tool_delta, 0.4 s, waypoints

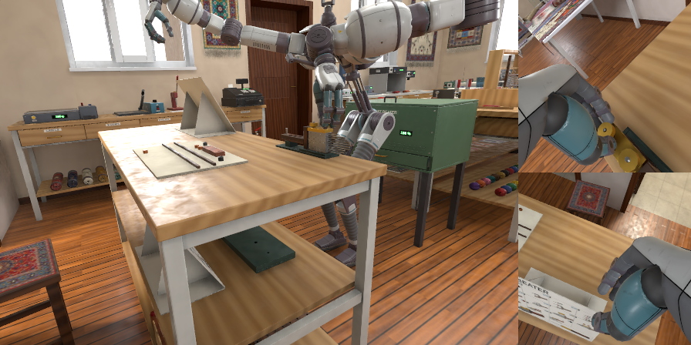R -462 -265 1609, 55 83 4, -73 50 -46, 30, tips 21 33 153, 30 83 154, 6 83 154. L 194 108 863, -2 100 0, -21 -1 98, 18, tips 21 -39 153, 34 -77 155, 9 -77 154. Camera 1034, -1 29 96, 100 4 0

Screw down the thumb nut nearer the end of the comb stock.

R500500500500500500499t500500500i500500500m500500500 L500500500500500491484t500491498i499505498m500504499
